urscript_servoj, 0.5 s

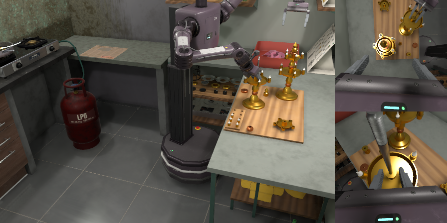R joints 71 57 -76 114 -52 3 -109, 483 -61 974, 20 64 -74, 95 -30 0, 38. L joints 143 28 -135 71 -73 62 -130, 569 206 1236, 6 -35 -93, -99 -17 0, 110. Torso joints 736. Base. Camera 1108 -1688 1763, -54 67 -51, 79 61 -4
servoj([1.2345, 0.9917, -1.3330, 1.9925, -0.8996, 0.0461, -1.9042]) # right
rq_move(166) # right
servoj([2.4966, 0.4920, -2.3594, 1.2395, -1.2728, 1.0805, -2.2636]) # left
rq_move(0) # left
set_torso([0.736])
set_base([0.000, 0.000, 0.0000])

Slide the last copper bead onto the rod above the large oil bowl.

servoj([1.2495, 1.0290, -1.3148, 2.0168, -0.9217, 0.0752, -1.8934]) # right
servoj([2.4972, 0.4919, -2.3589, 1.2406, -1.2731, 1.0802, -2.2630]) # left
